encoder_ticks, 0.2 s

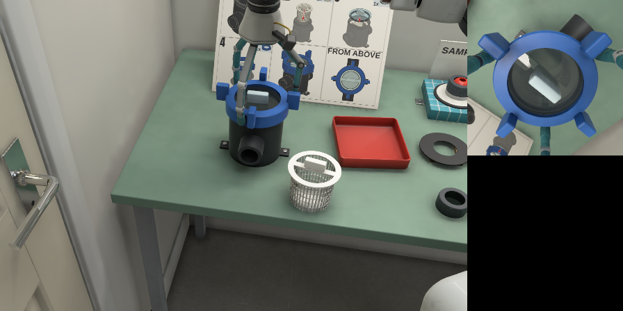R joints 111 13 -97 74 104 -90 -13, 699 -1 936, 0 0 -100, 29 96 0, 136, tips 0 -74 200, 65 37 200, -64 37 200. Torso joints 249. Camera -50 334 1518, 70 -26 -67, -34 -94 1
3316,2194,939,2885,3232,1026,1899,136,0,-74,200,65,37,200,-64,37,200,249

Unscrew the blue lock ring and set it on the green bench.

3317,2194,939,2885,3232,1026,1899,74,0,-42,199,26,15,198,-25,15,198,249
